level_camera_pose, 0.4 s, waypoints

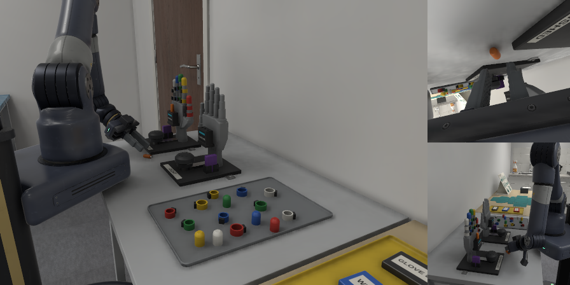R -239 320 973, 75 57 -32, 39 -1 92, 25. Base. Camera 362, 0 30 95, 100 0 0
R440580493575557468539499592025 B500500500

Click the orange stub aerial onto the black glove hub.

R443586492576557468539500592025
